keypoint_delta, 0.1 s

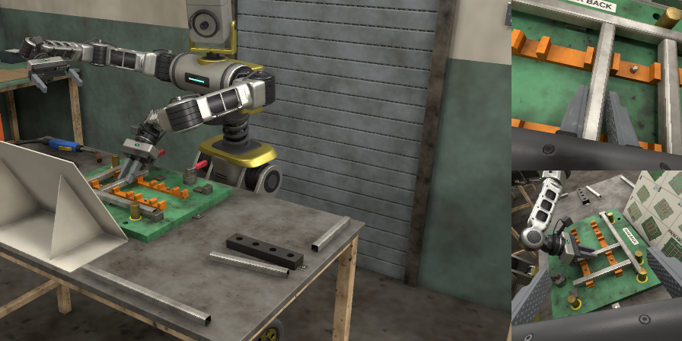R -603 422 1785, 65 42 -64, -70 0 -71, 110. L -389 675 1639, -38 70 -60, -84 0 54, 22. Base. Camera 726, 1 36 93, 100 -2 0

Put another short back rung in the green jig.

R500500500 L500500499489501509511501495 B500500500
